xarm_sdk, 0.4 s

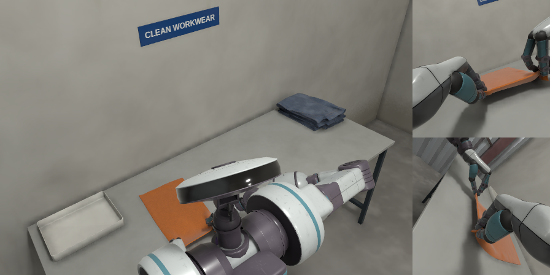R 475 -261 857, 37 14 -92, 28 93 25, 1, tips 19 45 153, 31 61 154, 6 72 156. L 480 -59 855, 59 -31 -74, -78 -2 -62, 0, tips 20 -50 153, 31 -63 155, 7 -61 154. Base. Camera -426 368 2176, 68 -45 -58, -58 -81 -4
right.set_servo_cartesian([475.4, -261.3, 856.6, 164.7, 17.6, 158.8])
right.set_gripper_position(11)
right.move_thumb(19.3, 44.6, 153.4)
right.move_index(31.2, 60.9, 154.3)
right.move_middle(5.9, 72.2, 155.5)
left.set_servo_cartesian([479.6, -59.1, 855.1, -140.2, -14.7, -100.8])
left.set_gripper_position(0)
left.move_thumb(19.7, -49.6, 152.9)
left.move_index(31.2, -62.9, 155.1)
left.move_middle(7.1, -60.7, 153.8)
base.move(0.0, 0.0, 0.0)

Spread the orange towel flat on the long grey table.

right.set_servo_cartesian([463.9, -263.4, 843.2, 164.8, 17.6, 158.8])
right.set_gripper_position(0)
right.move_thumb(24.7, 75.5, 141.3)
right.move_index(28.0, 41.4, 144.8)
right.move_middle(6.6, 59.5, 149.7)
left.set_servo_cartesian([468.2, -58.5, 840.3, -140.3, -14.7, -100.8])
left.move_thumb(25.1, -77.8, 141.0)
left.move_index(28.1, -40.9, 145.3)
left.move_middle(7.1, -53.0, 149.6)
base.move(-0.1, 0.0, 0.0)
